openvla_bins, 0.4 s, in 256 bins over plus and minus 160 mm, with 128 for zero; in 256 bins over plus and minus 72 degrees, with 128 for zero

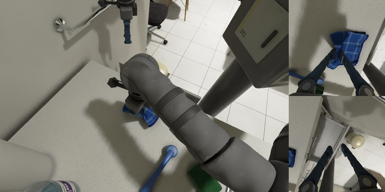R -82 -283 708, -5 51 86, -13 -86 50, 32. L -17 64 571, -3 48 88, 52 -74 42, 6. Camera 1471, 5 -51 -86

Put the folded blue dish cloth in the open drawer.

128 128 128 128 128 128 65 155 92 107 124 135 144 13
